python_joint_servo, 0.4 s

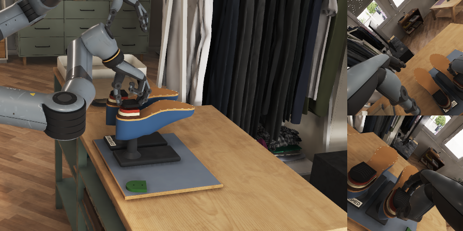R joints 75 43 -58 113 53 -91 72, 571 15 214, 0 0 -100, 99 14 0, 46, tips 16 15 123, 26 78 125, 6 78 125, -13 42 58. L joints 87 68 -44 108 79 -98 56, 579 170 403, 0 0 -100, -100 0 0, 96, tips 17 13 122, 29 -106 123, 6 -107 125, -18 -107 121. Torso joints 571. Camera 287 -1422 729, 26 90 -36, 96 -26 7
right.servo_j([1.308, 0.744, -1.007, 1.979, 0.933, -1.590, 1.255])
right.gripper.move(0.046)
right.move_thumb(0.016, 0.015, 0.123)
right.move_index(0.026, 0.078, 0.125)
right.move_middle(0.006, 0.078, 0.125)
right.move_ring(-0.013, 0.042, 0.058)
left.servo_j([1.513, 1.194, -0.765, 1.887, 1.382, -1.710, 0.980])
left.gripper.move(0.096)
left.move_thumb(0.017, 0.013, 0.122)
left.move_index(0.029, -0.106, 0.123)
left.move_middle(0.006, -0.107, 0.125)
left.move_ring(-0.018, -0.107, 0.121)
torso.move(0.571)

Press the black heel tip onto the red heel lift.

right.servo_j([1.302, 0.743, -1.015, 1.977, 0.916, -1.588, 1.268])
right.gripper.move(0.032)
right.move_thumb(0.016, 0.022, 0.122)
right.move_index(0.026, 0.075, 0.124)
right.move_middle(0.006, 0.075, 0.124)
right.move_ring(-0.013, 0.041, 0.059)
